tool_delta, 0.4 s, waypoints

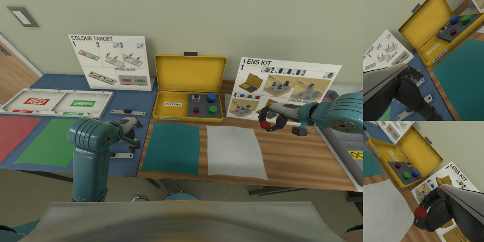R 335 402 266, 0 100 0, -19 0 98, 30, tips 15 26 124, 21 69 125, 4 72 125. L -184 443 230, 0 100 -4, 0 -4 -100, 96, tips 15 12 123, 21 -106 124, 4 -106 125. Base. Head 0 55. Camera 555, 0 82 57, 100 0 0

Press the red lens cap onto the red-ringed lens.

R492514530500500515484t501517495i499489497m500494499 L500500499501500500500 B500500500 E500500
